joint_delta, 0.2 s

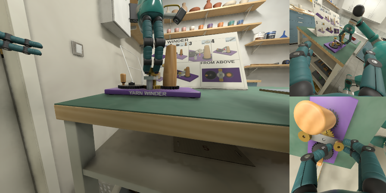R joints 134 45 -73 103 -71 95 79, 435 2 72, 0 -1 -100, -99 -17 0, 26, tips 0 -22 145, 12 21 146, -12 21 146. L joints 28 53 49 114 -48 82 -110, 407 315 156, 33 -94 -7, -88 -33 33, 126, tips 0 75 145, 12 -74 147, -12 -74 147. Torso joints 336. Base. Camera 182 4 44, 98 4 -18, 4 -100 0

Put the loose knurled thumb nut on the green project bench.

R520506474503512481774495t500504500i500496500m500496500 B500500500
